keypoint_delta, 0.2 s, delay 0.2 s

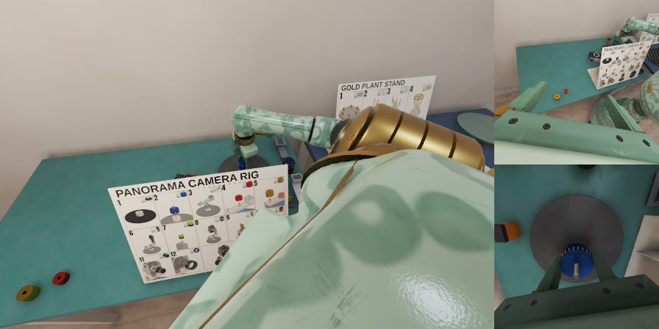R -8 562 471, 0 100 0, 43 0 -90, 53. L -542 209 -70, 23 65 72, 94 2 -33, 110. Base. Head -54 50. Camera 633, 0 77 64, 100 0 0

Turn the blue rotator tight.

R499500500560501492443501508 L500500500 B500500500
